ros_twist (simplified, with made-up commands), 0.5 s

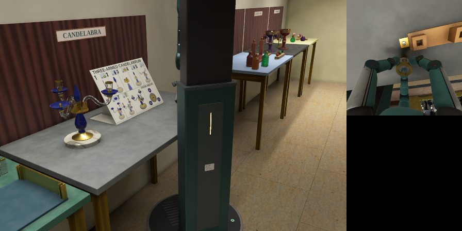R 242 -43 40, 0 0 -100, -4 -100 0, 25, tips 0 -21 152, 18 10 151, -18 10 152. Base. Camera -1264 518 587, 89 -29 -35, -31 -95 -2

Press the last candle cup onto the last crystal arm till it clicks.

twist: {linear: {x: 0.038, y: 0.111, z: 0.128}, angular: {x: -0.03, y: 0.11, z: 0.23}}
gripper: {position: 0.009}
thumb: {thumb_x: 0.000, thumb_y: 0.012, thumb_z: -0.010}
index: {index_x: -0.012, index_y: -0.007, index_z: -0.011}
middle: {middle_x: 0.012, middle_y: -0.005, middle_z: -0.013}
cmd_vel: {linear: {x: 0.000, y: 0.000}, angular: {z: 0.000}}
